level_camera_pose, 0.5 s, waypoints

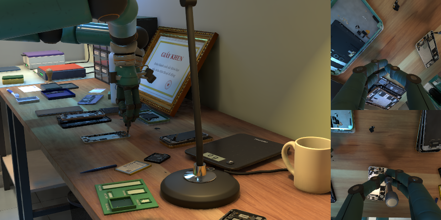R -113 329 1230, 1 100 0, 52 0 -85, 3, tips 0 -9 145, 12 9 146, -12 13 145. L -137 353 1381, -20 95 -23, -34 -29 -90, 0, tips 0 6 145, 12 -4 146, -12 -3 146. Base. Camera 391, -1 25 97, 100 2 0
R472582557501600500552500415003t500500500i500500500m500500500 L466588595480595477466471410000t500500500i500500500m500500500 B500500500

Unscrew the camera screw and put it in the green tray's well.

R472582557501600500552500415000t500515492i500493497m500482492 Lt500498499i500502499m500502500
